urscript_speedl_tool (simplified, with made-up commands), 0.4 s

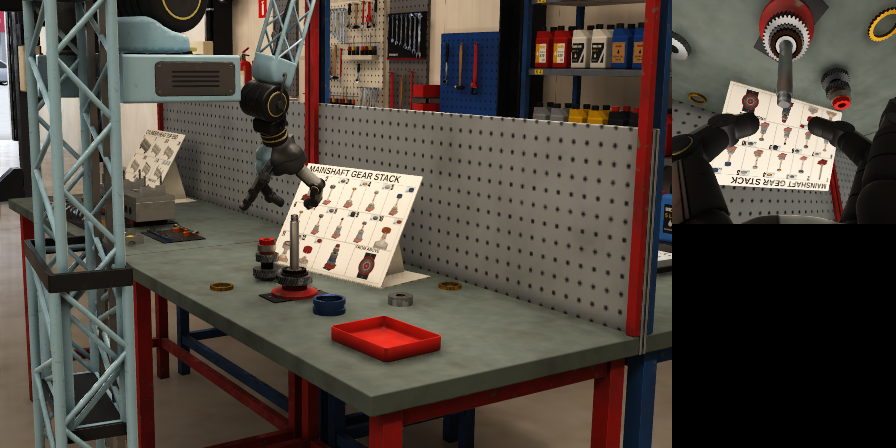R -96 324 2136, 21 88 43, -90 0 44, 53, tips 0 -39 162, 30 118 162, 0 37 164, -30 122 160. Camera 544, 0 17 99, 100 -1 0

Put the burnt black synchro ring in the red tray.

speedl(in_tool([0.111, 0.002, 0.202, 0.00, 0.00, 0.00]), a=5)
rq_move(166)
set_thumb([0.000, 0.000, 0.000])
set_index([0.000, 0.005, -0.004])
set_middle([0.000, 0.000, 0.000])
set_ring([0.000, -0.002, 0.002])
